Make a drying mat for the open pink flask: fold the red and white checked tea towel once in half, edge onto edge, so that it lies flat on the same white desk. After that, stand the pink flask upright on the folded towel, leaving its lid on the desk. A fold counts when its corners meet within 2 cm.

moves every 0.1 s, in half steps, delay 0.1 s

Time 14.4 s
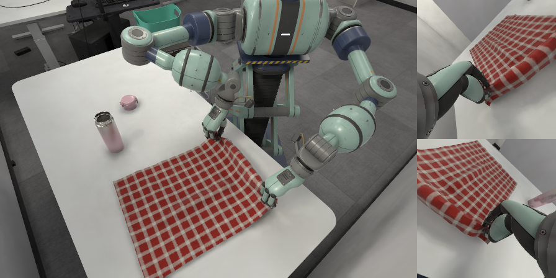C550 R509666397518596520426527438000t516545621i522557625m504554624r488552622e444593428 L550667336501600494590501544000t516456622i521442625m504447624r488448622e632617405

R457450513515474481500 L495450534507494501500
R455446514512474485500 L494446537507492501500e505464497
R455436514506476490500 L492434542504490500500
R454426515500476496500 L489424546503486501500t500495499i499507498
R454414515492478502500 L488414551502482499500t500496499i499506498
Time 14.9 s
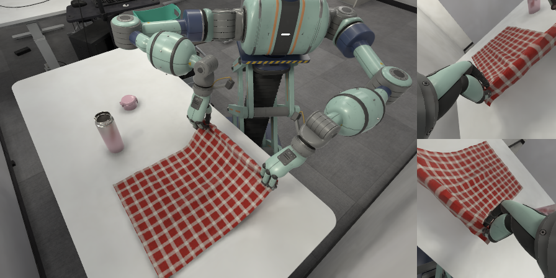C550 R498652400526590534446543427000t516546621i522557625m504554624r488552622e431594451 L548652345501600500586500551000t516456622i521443625m504447625r488449622e637607404

R451406514488478506500 L487406554500480500500t500494498i499507498m501501499
R452402515487478509500 L486402556500480500500t501491497i500509497m501502499e501442502
R452402515485478510500 L486402556500480500500t501489495i500511496m500503498e495438503
R452402515485480510500 L485400555500478500500t501487494i499512495m500504498
R451402514484480508500 L483400556500478500500t501485493i499513495m500505498r500501500
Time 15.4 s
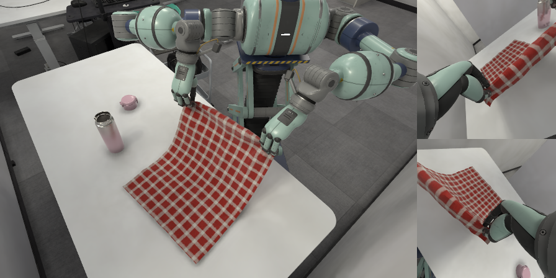C550 R485627403514595527460530413000t516546621i522558625m504554624r488552622e427596465 L545628359500600500576500565000t516455622i522443625m504446624r488449622e640592405

R454404515486480507500 L483404556502480499500t502484493i499514495
R455404514488480506500 L481404556502480499500
R459404512487478505500 L480404557500480500500e471438513
R458404510486478503500 L478404558500480500500t501490496i498510496m500503499e468436516
R458404510487480502500 L478404558500480500500t500492497i498509497m500502499e465438520
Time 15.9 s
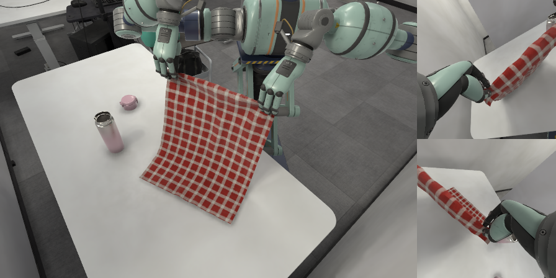C550 R473603405505599516476517404000t516546621i522557625m504554624r488552622e426596471 L540603373500600500562500578000t516455622i522443626m504447624r488450622e635575408

R461406511488480504500 L478404558500480500500t500495499i499507498m500501500
R460406509488480504500 L477406556500480500500
R462406508487480502500 L479406556500480500500r500501500
R464416509487482502500 L481416552499482498500t500494498i499508497m501502499
R471428508490486503500 L482426545499484498500
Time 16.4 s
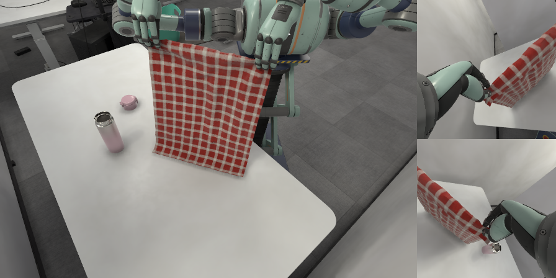C550 R463578407502600505494505400000t516546621i522557625m504554624r488552622e426592470 L534579387500600500547500588000t516456623i522443626m504447625r488450622e626557415

R478448509494490501500 L488446533500488500500i499509497r500501500e476462528
R487466505496492500500e504478491 L493466521e490468525
R493484504 L498482510500496500500e497484513
hold
L499500503500500500500
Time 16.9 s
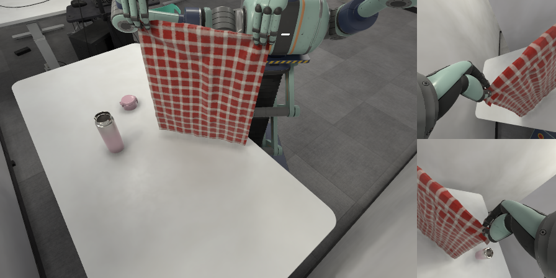C550 R458568407501600501501501400000t516546621i522557625m504554624r488552622e427587469 L532569393501600500540499592000t516456623i522443626m504447625r488451622e620545423

hold
hold
L502498504
hold
L501500502
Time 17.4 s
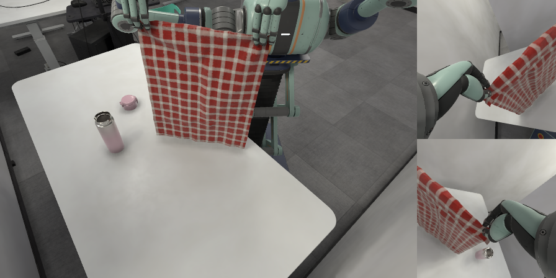C550 R458569407501600501501501400000t516546621i522557625m504554624r488552622e427587469 L532569393501600500540499592000t516456623i522443626m504447625r488451622e620545423

R500502496498500501500 L499504494
R497508486 L497508486498500501500e502506495
R494518471496500500500 L494516471496500502500e503504496
R490524458494500501500 L493524459493500504500t500493498m500503499e502514490
R487532448492500502500 L490532445493500504500t501490496i499511496m500504498e497518486
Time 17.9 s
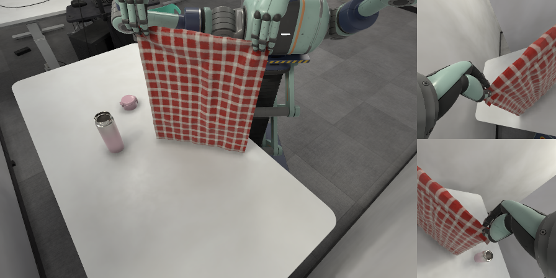C550 R458571403500600498501498400000t516546621i522557625m504554624r488552622e427588469 L531572388500600499540501592000t516456623i522443626m504447625r488451622e620544424

R486540437491502500500 L489540434493500504500t500493497i499509496m500503498e494522483
R487546435491500500500 L488546432491500505500t501490496i499511496m500504498
R486556437491500500500 L487556435491500505500t501488495i499512496
R486566437491500500500 L486566437493500504500t501486494i499514495m500505498
R485574438491500500500 L487576439493500504500t501484493i498515494m500506497
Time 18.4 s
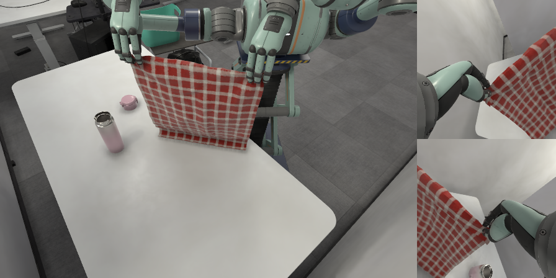C550 R454584386500600492501492400000t516546621i522557625m504554624r488552622e426593470 L528584371496600492540509591000t516455623i522443626m504447625r488451622e619549420

R485582438491500500500 L487582439493500504500t502481492i498516494
R486586437 L487586439493500504500m501506497
R487588439493500499500 L487588439495500503500
R487588439493500499500 L487590439494500501500t502481491r500501500e478594462
R485588438493500499500 L488590441494500501500i498517493e477602464
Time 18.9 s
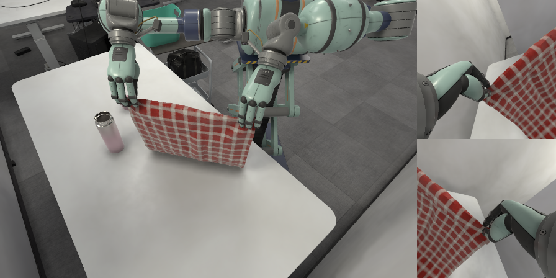C550 R451606369500599486501486401000t516546621i522557625m504554624r488552622e426598472 L524606353494599487540514591000t516455623i522443626m504448625r488451622e616563412

R486588437493500499500 L488590441495500503500e475598472
R488588441494500501500 L489586443495500503500e472594480
R489586452 L490586454495500503500e470592484
R494582474 L495582476500500500500m500507497e478578491
R499578498504500498500 L501576502504500498500
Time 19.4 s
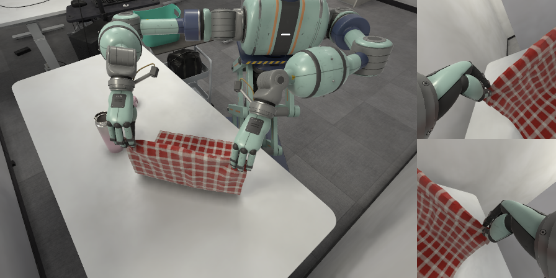C550 R447629354499598483501483402000t516546621i522557625m504554624r488552622e426599469 L521629339493598483540518590000t516455623i523443626m504448625r488452622e610584406

R506570530511500499500 L506568533509500495500t501484493i497515494m500506497
R512564555516500501500 L511566557514500493500t500491496i498511496m501503498e508556494
R515562569519500502500 L514564571519500493500t500493498i498510497m501502499
R515562573520500499500 L516562575521500492500
R516564575521500498500 L516562575520500490500t500492497m500503499
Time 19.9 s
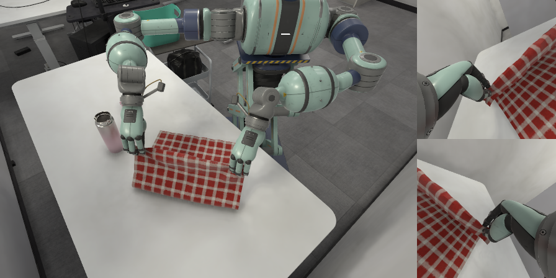C550 R449647365499600494501494400000t516546621i522557625m504554624r488552622e425602473 L523647350497600495540506591000t516456623i522443627m504448625r488452622e612596404

R516562575522500500500 L514560576520500490500r500501500
R513556570521500501500 L513556570518500491500
R511546557516500501500e499508498 L512548559515500495500e504552503
R508534543513500500500 L509534545512500496500e505546502
R505520527 L508522529507500496500e501532502
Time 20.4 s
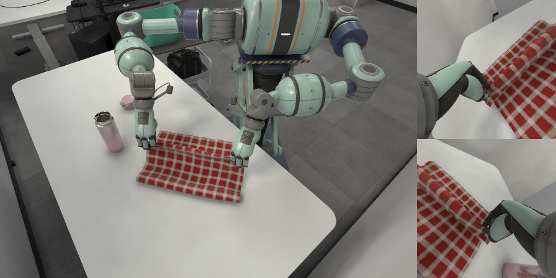C550 R453662382499599511501511401000t516546621i522557625m504554624r488552622e425605481 L527662367504599510540489591000t516456623i521443627m504449625r488453622e616604404

R503508514504500500500 L503508514
R501502506 L501500506502500499500
hold
R499498503
hold
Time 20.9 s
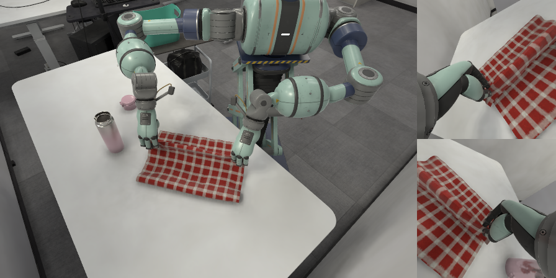C550 R454664384499599514501514401000t516546621i522557625m504554624r488552622e425606482 L527664369505599513540486591000t516456623i521443627m504449625r488453622e616608404

hold
hold
hold
hold
hold
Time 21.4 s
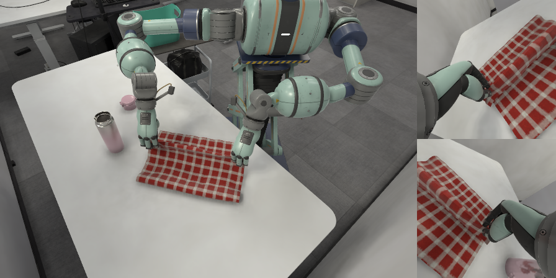C550 R454664384499599514501514401000t516546621i522557625m504554624r488552622e425606482 L527664369505599513540486591000t516456623i521443627m504448625r488453622e616608404

R500498504 L500500504
R500500509502500499500 L501500511502500499500
R502502517504500500500 L503502519504500498500
R504506529509500500500 L505504531509500495500
R505508540513500500500 L506506544512498494500
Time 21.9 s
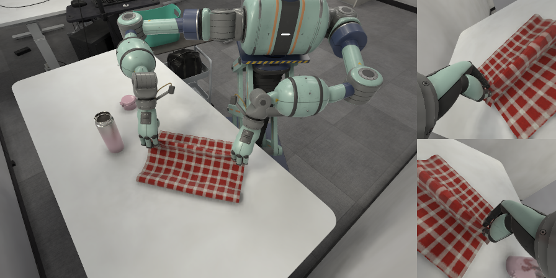C550 R454664387499599516501516401000t516546621i522557625m504554624r488552622e425606483 L528664372506599515540484590000t516456623i521443627m504448625r488453622e616608404

R506512551518498500500 L506508555514498493500
R507514559520498499500 L507510563517498494500
R507514562521498501500 L507512568521498492500
R507514562519498502500 L508512565518500491500e496510502
R505516554514500502500 L507512557514500493500
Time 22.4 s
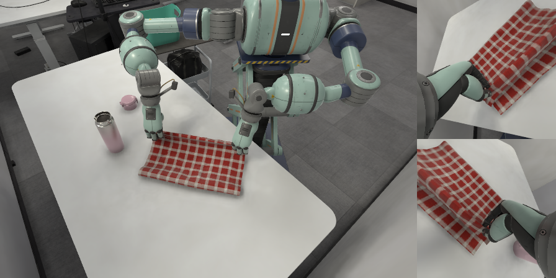C550 R456668401499595532502532405000t516546621i522557625m504554624r488552622e425607488 L530667387512595530537468587000t516456623i521443627m504448625r488453622e616610404

R505516545509500500500 L506514546
R502518530497500499500 L505516531498498501500
R500518518488498499500e502510513 L505518518488498504500
R498518505479500499500 L503520505481500507500e517528503
R498518496472500498500 L499520498476500510500e521542505
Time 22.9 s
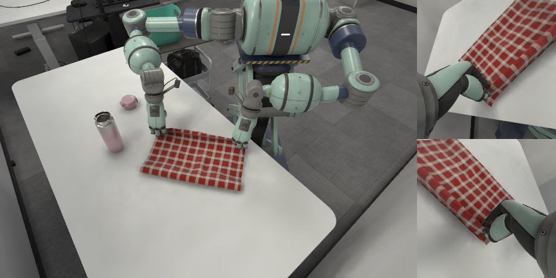C550 R457673409498595531502531405000t516546621i522558625m504554624r488552622e427609495 L531672395512595529536469588000t516456623i521443627m504448625r488453622e616612404

R497518495472500498500 L500518496476500510500t500490496i499511496e522554509
R498516496477498498500 L501516497478500509500t500492497i499510496e519554511
R498512496482500500500 L499512498483500506500e513538509
R497508499488500499500 L499506498489500505500
L500502500
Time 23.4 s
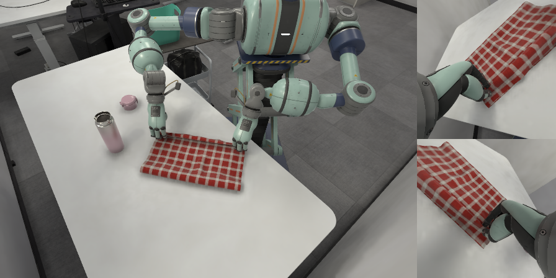C550 R456677406499599512503512401000t516546621i522557625m504554624r488552622e429612504 L530676393504599511538488592000t516456623i521443626m504448625r488453622e620623406

hold
hold
hold
Rt501510496i498488496m501498499r500501500 Lt500494498i499509497m500501499r500498500
Rt500499500i499497498m501504500r500507500 Lt499504500i500501499m500494500r500493500
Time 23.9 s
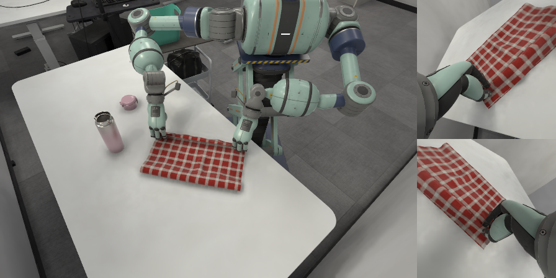C550 R456677406500599511503511401000t516546621i522557625m504554624r488552622e429612505 L530676393503599510538489592000t516456623i521443626m504448625r488453622e621623406

Rt500485503i499506500m500511501r500514500 Lt499514501i500492499m500489500r499483500
Rt500481503i500510500m500512501r500511500 Lt499518501i500488500m500485500r500481500
Rt500481503i500511501m500510501r500509500 Lt500515501i500489500r500486500
Rt499491501i500506501m500504501 Lt500508500i500495500
Ri500501500
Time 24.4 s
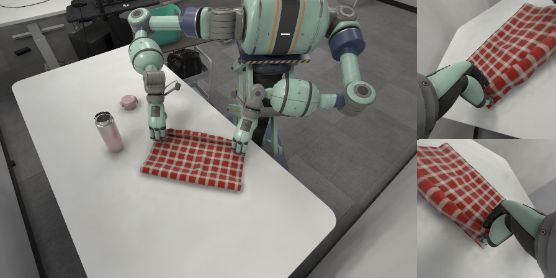C550 R456677406500599511503511401025t515527624i521567625m504567625r488566622e429612505 L530676393504599510538489592025t515473624i521432626m504433625r487433622e621623406

hold
hold
hold
hold
hold
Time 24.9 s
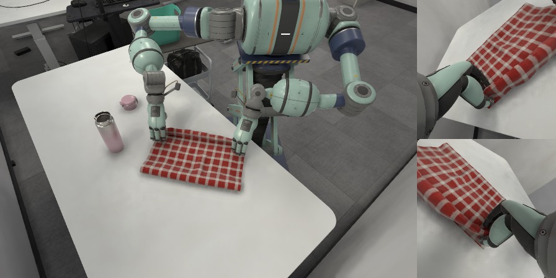C550 R456677406500599511503511401026t515526624i521567625m504567626r487567622e429612505 L530676393504599510538489592027t515474624i521432626m504432625r487432622e621623406

hold
hold
R499490503 L501492502
R498480501 L500482500
R500466500 L500470500
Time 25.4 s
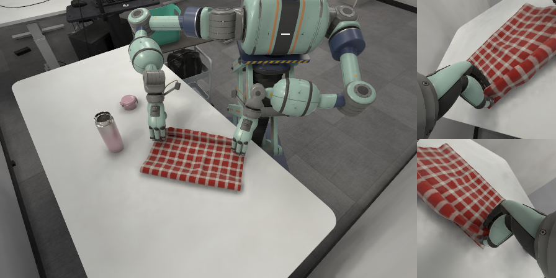C550 R456676406500599510503510401026t515526624i521567625m504567626r487567622e429612505 L530676393504599510538489592027t515474624i521432626m504432625r487432622e621623406

R498450501498500501500e495500478 L500458500
R498434501t500497500i500504500m500503500r500504500e495500480 L503452501
R496420500t500494500i500507500m500507500r500507500e493502481 L507448501
R494408501497498499500t500490500i500510500m500510500r500510500 L509446500
R492396502496498500500t500489500i500511500m500511500r500511500 L513448500
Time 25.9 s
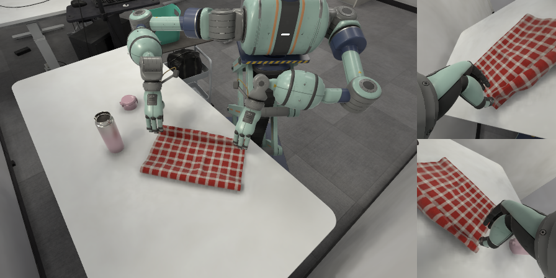C550 R455661405499600509503509400035t515522624i521572625m504572626r487572622e430613507 L531664392503599510538490592027t515474624i521432626m504432625r487432622e621618405

R486396503496498500500t500488500i500511500m500511500r500511500e490492471 L514452502
R480400501496498500500t500488500i500511500m500511500r500511500e489494461 L517452503
R467414497496498500500t501488500i500511500m500511500r500511499e488490459 L519458502
R450432490t501489500i500511500m500511500r500511499e486486460 L521464503
R430454482497498499500t500489500i500511500m500511500r500511500e488486459 L523470502
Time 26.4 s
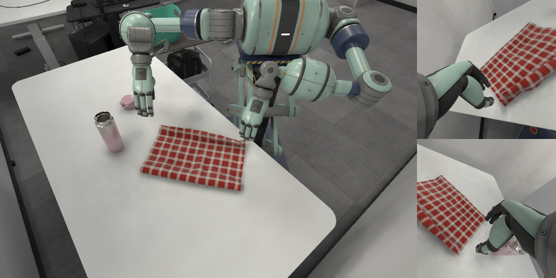C550 R450636404499600505505505400070t515505625i521589625m504589626r487589622e429613505 L536653392503599510538490592027t515474624i521432626m504432625r487432622e625612404

R411474475496498500500e489486465 L523472502
R399486473t500496500r500504500e489484461 L524478503
R394492473496500500500e488480454 L527480504
R403492473e489482456 L526480503
R412494477496498500500 L522482504
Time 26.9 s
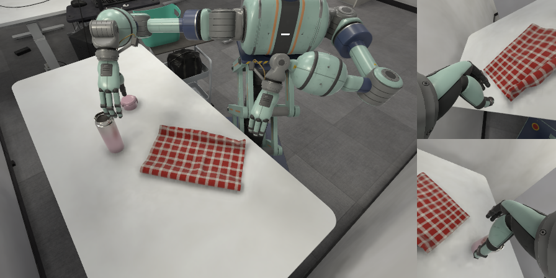C550 R426631397500600502506502400088t515495625i521598625m504598626r487599622e428612499 L542647392503599510538490592027t515474624i521432626m504432625r487432622e630608404

R432494481 L517486503
R452498489 L511490504
R474498493 L506494504
R488496499
hold
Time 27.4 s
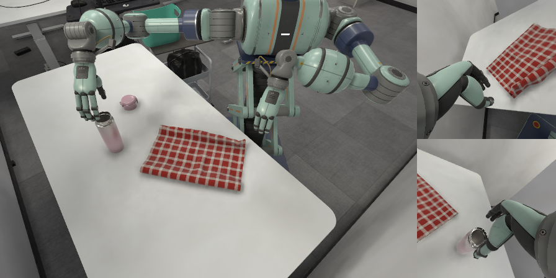C550 R412630393500600500507500400088t515495625i521598625m504598626r487599622e426609494 L545644392503599510538490592027t515474624i521432626m504432625r487432622e634607404

R502498504498500501500
hold
hold
R511498499t500503500i500496500m500498500r500496500 L492502497t500497500i500505500m500503500r500504500
R526498494t500506500i500493500m500494500r500493500 L483508488t500495500i500506500m500505500r500505500
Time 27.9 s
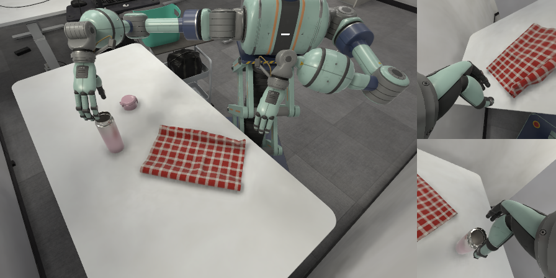C550 R412630393500600500507500400088t515495625i521598625m504598626r487599622e426609494 L545644392504599510538490592027t515474624i521432626m504432625r487432622e634607404

R548498485t500509500i500490500m500491500r500490500 L469516475i500506500r500505500
R569498476t500511500i500490500m500489500r500489500 L458522465t500496500m500504500r500503500
R584506471t500511500i500489500m500489500r500489500 L449530456497500499500t500499500i500502499m500501500r500502500e457510499
R590520470t500510500i500489500m500489500r500489500 L445534454t500492498i499506498m500503499
R585540473500502500500t500510500i500489500m500489500r500489500 L447534457495500503500t500499500i499500500m500501500e456510502
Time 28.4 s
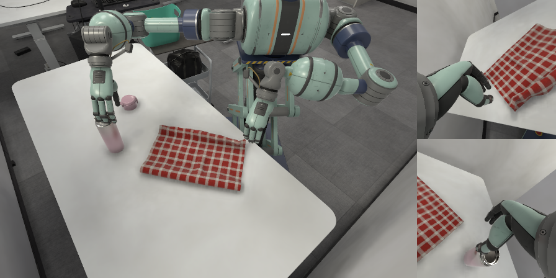C550 R428631387499600500507500400059t515509625i521583625m504584626r487583622e426608492 L536650383504599510538490592015t515469624i521440625m504438625r487438622e626608403

R579556475t500509500i500489500m500489500r500489500e497490463 L452534462493500504500t500496499i500502500m500502500e463512503
R570572478497502499500t500509500i500489500m500488500r500489500e497494463 L459534467493500504500t501491497i500505498m501503499e464516505
R564584481t500510500i500488500m500488500r500489500 L460536469493500504500t500501500i500499500m501500500e462520506
R563590482497502499500t500510500i500490500 L461534472491500505500t499504502i500497501
R563590482499504498500t500511500i500495500m500494500r500495500 L463534472491500505500m500498501
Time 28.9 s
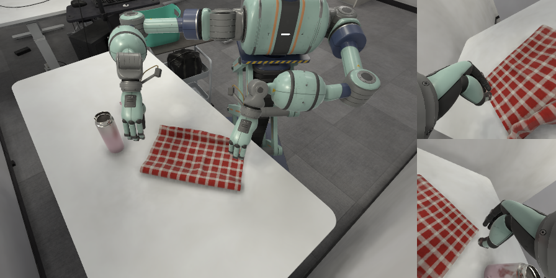C550 R447649380499600499505499400028t515523625i521566626m504566626r487566622e426607488 L524660373502600505538495592005t516462622i521443624m504440625r487439622e616610404

R556584483t500505500i500497500m500496500r500496500 L467534474491500505500
R548578485497502499500t500505500 L470536477493500504500
R535568489t500505498i500496499m500497499 L478538484495500503500
R523558493t500502500i500499500m500499500 L486536489
R512544496 L491534496
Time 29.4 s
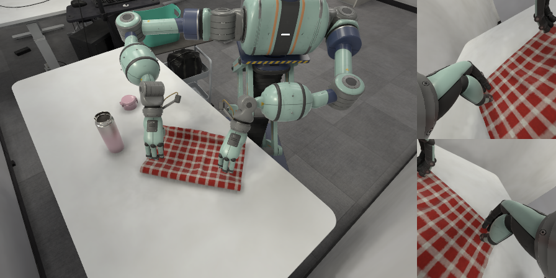C550 R460669376500600498503498400012t515534624i521560625m504561626r487561622e425604479 L516669366499600499538501592013t515468625i521440626m504439625r487439622e608616406

R504534498m500501500 L497530499
R500520500 L501522502
R498512501 L501512502
R499504503 L501504502
hold
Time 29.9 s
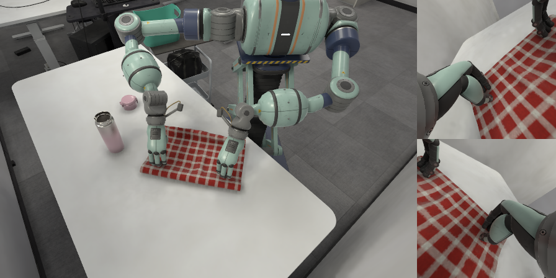C550 R460677375500600498503498400013t515532625i521561626m504561625r487561622e425604475 L515676365499600499538501592013t515468625i521440626m504439625r487439622e606620408

hold
hold
R499500503 L501500502
R498504501 L501504502
R499506503 L500506504
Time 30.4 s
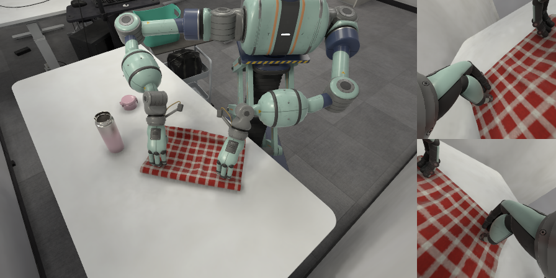C550 R460677375500600498503498400013t515532625i521561626m504561625r487561622e425604475 L515676365499600499538502592013t515468625i521440626m504439625r488439622e606620408

R501506502 L500506504
hold
R499502503 L501502502
R499502503 L501502502
hold
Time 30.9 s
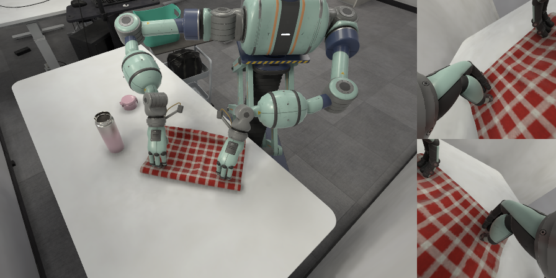C550 R460678375499600498503498400013t515532625i521561626m504561625r487561622e425604474 L515677365499600499538502592013t515468625i521440626m504439625r487439622e606621408

hold
hold
hold
R501500502 L500500504497500499500
R501502502 L499502503
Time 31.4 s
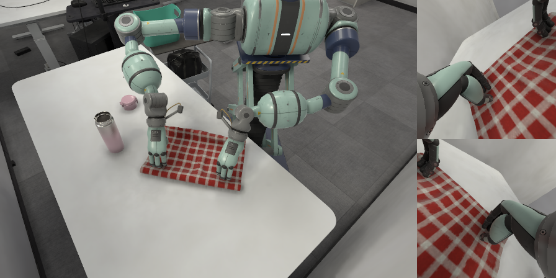C550 R460679375500600498503498400013t515532625i521561626m504561625r487561622e425604474 L515678365499600499538502592013t515468625i521440626m504439625r487439622e606621408

R499502503
R499502503 L501502502
R499502503 L502502504
Lt501500499
R499502503t499500499 Lt501500499
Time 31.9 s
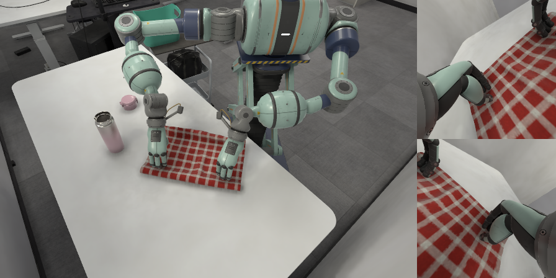C550 R460679375500600498503498400013t515533625i521561626m504561625r487561622e425604474 L515678365499600498538502592013t515467625i521440626m504439625r487439622e606622408

L501502502
hold
Li500499500
hold
R501500502501500497500 L501498502
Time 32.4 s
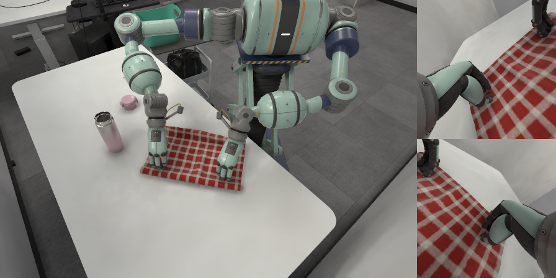C550 R460679375500600498503498400013t515533624i521561626m504561625r487561622e425604474 L515678365499600498538502592013t515468624i521440625m504439625r487439622e606622408

R500494500m500499500 L501494502502498499500t501499501
R497492495t500500501 L500492496
R495494487 L495492487
R496496479 L495496480
R495496478 L495498478t499500500
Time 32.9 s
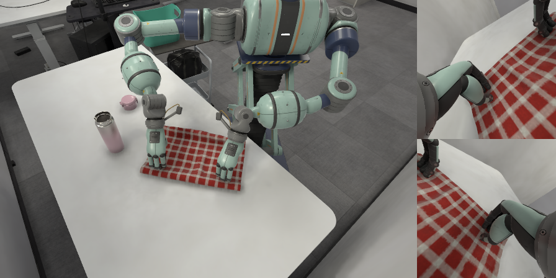C550 R460679373501600499503499400013t515533625i521561626m504560625r487561622e426604473 L515677363500600499538501593013t516467625i521439625m504439625r488439622e605621408

R495498478 L496498479
R497498481 L498498483
R498498487 L499498489
L500498496
hold
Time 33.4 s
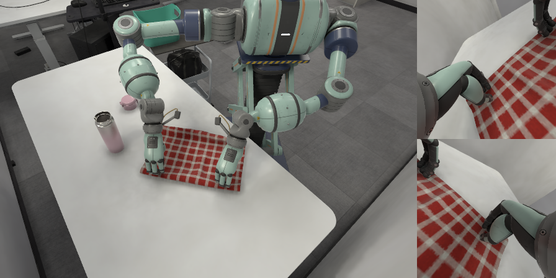C550 R459678368501600499503499400013t515533625i521561626m504560625r487561622e426603468 L514677358500600499537501593013t515467625i521439625m504439625r487439622e603621409

hold
hold
hold
R502492504500496500500 L498488514500504500500
R507484505500492500500 L495476530500506500500
